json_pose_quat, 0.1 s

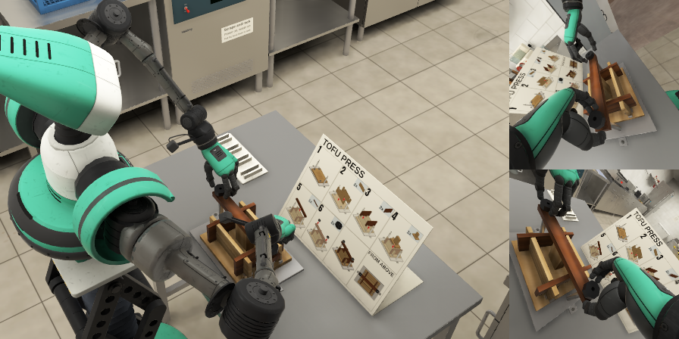R 371 -191 154, 0 0 -100, 84 55 0, 45, tips 15 17 124, 24 77 126, 7 77 125, -10 41 66, -22 39 60. L 371 61 152, -1 0 -100, -26 97 0, 45, tips 15 -17 124, 24 -76 125, 7 -77 125, -10 -41 66, -21 -39 59. Base. Camera -219 -974 1409, 40 59 -70, 83 -56 1
{"right": {"position": [0.371, -0.191, 0.154], "rotation": [0.001, 0.475, 0.880, -0.001], "gripper": 0.045, "thumb": [0.015, 0.017, 0.124], "index": [0.024, 0.077, 0.126], "middle": [0.007, 0.077, 0.125], "ring": [-0.010, 0.041, 0.066], "little": [-0.022, 0.039, 0.060]}, "left": {"position": [0.371, 0.061, 0.152], "rotation": [0.003, 0.130, -0.992, 0.001], "gripper": 0.045, "thumb": [0.015, -0.017, 0.124], "index": [0.024, -0.076, 0.125], "middle": [0.007, -0.077, 0.125], "ring": [-0.010, -0.041, 0.066], "little": [-0.021, -0.039, 0.059]}, "base": [0.000, 0.000, 0.000]}

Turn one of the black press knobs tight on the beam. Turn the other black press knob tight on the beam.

{"right": {"rotation": [-0.004, 0.441, 0.897, 0.001], "index": [0.024, 0.078, 0.126], "ring": [-0.010, 0.040, 0.065], "little": [-0.021, 0.039, 0.059]}, "left": {"position": [0.370, 0.061, 0.151], "rotation": [0.003, 0.166, -0.986, -0.006], "ring": [-0.010, -0.041, 0.065], "little": [-0.022, -0.039, 0.060]}}
